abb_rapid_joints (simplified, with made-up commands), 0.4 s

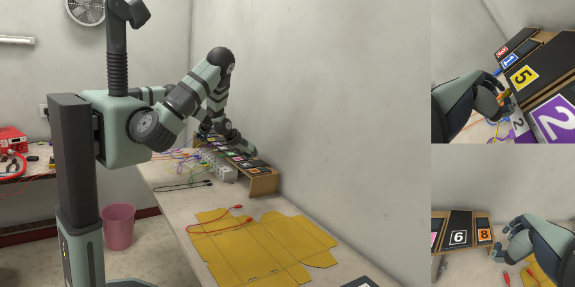R joints 141 10 24 125 45 22 72, 524 -199 201, 40 29 -87, 57 -82 -1, 14, tips 14 21 91, 14 59 92, 6 36 62, -8 33 55. L joints 103 -13 4 53 50 -28 64, 656 239 102, 21 3 -98, -18 -98 -7, 8, tips 14 -25 90, 15 -55 92, 6 -36 60, -8 -34 53. Torso joints 752. Base. Camera -348 -921 647, 65 68 -33, 74 -67 8
T_ROB_R: MoveAbsJ [141.1,9.7,24.5,124.9,44.5,21.7,71.5], v10, fine, tool0;
T_ROB_R: g_MoveTo 14.2;
T_ROB_R: Set_thumb [14.0,20.6,90.7];
T_ROB_R: Set_index [14.0,58.6,91.9];
T_ROB_R: Set_middle [5.6,36.1,61.9];
T_ROB_R: Set_ring [-8.4,33.4,55.4];
T_ROB_L: MoveAbsJ [102.7,-13.5,3.5,52.9,49.8,-28.2,64.1], v10, fine, tool0;
T_ROB_L: g_MoveTo 8.3;
T_ROB_L: Set_thumb [14.1,-24.6,90.1];
T_ROB_L: Set_index [14.9,-54.6,92.0];
T_ROB_L: Set_middle [5.6,-36.5,60.1];
T_ROB_L: Set_ring [-8.4,-34.0,53.3];
Set_torso [752.1];
Set_base [0.0,0.0,0.0];

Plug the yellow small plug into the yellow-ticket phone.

T_ROB_R: MoveAbsJ [141.1,9.7,24.5,124.8,44.5,21.7,71.4], v10, fine, tool0;
T_ROB_R: g_MoveTo 14.0;
T_ROB_R: Set_thumb [13.6,20.4,90.7];
T_ROB_R: Set_index [13.6,58.6,91.8];
T_ROB_R: Set_middle [5.5,36.2,61.2];
T_ROB_R: Set_ring [-8.4,33.4,55.5];
T_ROB_L: MoveAbsJ [111.6,-5.5,11.9,75.5,44.3,-4.3,75.2], v300, fine, tool0;
T_ROB_L: g_MoveTo 8.1;
T_ROB_L: Set_thumb [13.9,-24.3,90.1];
T_ROB_L: Set_index [14.8,-54.5,92.1];
T_ROB_L: Set_middle [5.6,-36.1,62.0];
T_ROB_L: Set_ring [-8.4,-34.0,55.6];
